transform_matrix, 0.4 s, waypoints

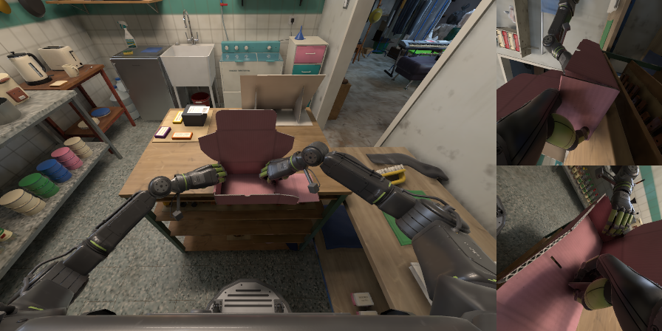R 508 -117 15, 35 -6 -94, -5 100 -8, 15, tips 12 42 123, 24 53 119, 3 91 123, -13 91 122, -27 83 109. L 503 114 31, 65 -32 -69, 1 91 -41, 13, tips 17 -32 123, 21 -59 124, 4 -60 124, -12 -62 123, -26 -70 110. Base. Head 0 48. Camera 90 -3 564, 67 0 -74, 0 -100 0
right matrix: -0.937 -0.048 0.346 0.508 -0.073 0.996 -0.060 -0.117 -0.341 -0.082 -0.936 0.015; gripper: 0.015; thumb: 0.012 0.042 0.123; index: 0.024 0.053 0.119; middle: 0.003 0.091 0.123; ring: -0.013 0.091 0.122; little: -0.027 0.083 0.109
left matrix: -0.764 0.012 0.646 0.503 -0.255 0.913 -0.318 0.114 -0.593 -0.408 -0.694 0.031; gripper: 0.013; thumb: 0.017 -0.032 0.123; index: 0.021 -0.059 0.124; middle: 0.004 -0.060 0.124; ring: -0.012 -0.062 0.123; little: -0.026 -0.070 0.110
base: 0.000 0.000 0.000
head: 0.000 0.838

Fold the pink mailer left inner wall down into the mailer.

right matrix: -0.945 -0.051 0.324 0.508 -0.085 0.992 -0.092 -0.119 -0.317 -0.115 -0.941 -0.003; gripper: 0.000; thumb: 0.016 0.056 0.117; index: 0.022 0.047 0.117; middle: 0.008 0.082 0.127; ring: -0.012 0.091 0.122; little: -0.027 0.084 0.109
left matrix: -0.816 -0.002 0.578 0.503 -0.198 0.940 -0.277 0.114 -0.543 -0.340 -0.768 0.029; gripper: 0.017; thumb: 0.017 -0.029 0.123; index: 0.021 -0.063 0.124; middle: 0.004 -0.064 0.124; ring: -0.013 -0.066 0.123; little: -0.026 -0.074 0.110
head: 0.001 0.835
